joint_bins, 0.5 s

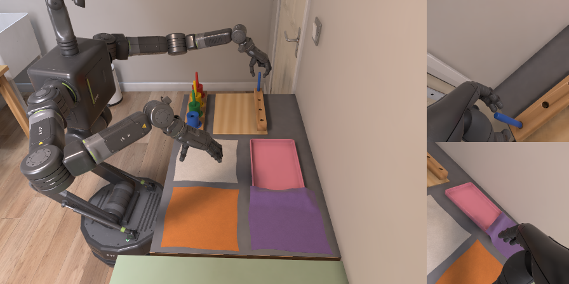R joints 100 61 -86 106 75 -66 33, 531 -262 212, 0 0 -100, 97 26 0, 96, tips 15 -12 123, 21 106 124, 4 106 125, -13 107 122, -28 104 102. L joints 79 36 -49 44 58 -65 0, 705 404 146, 0 0 -100, -100 0 0, 37, tips 15 -21 124, 23 -72 125, 6 -73 125, -10 -40 66, -22 -39 60. Torso joints 252. Base. Camera 696 -934 891, -13 73 -67, 99 14 -4

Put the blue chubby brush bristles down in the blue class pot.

128 128 128 128 128 128 128 255 128 128 128 128 128 128 128 128 128 128 128 128 128 128 128 125 129 128 130 128 130 129 93 128 127 128 129 128 128 128 130 128 128 128 128 129 128 128 128 128 128 128
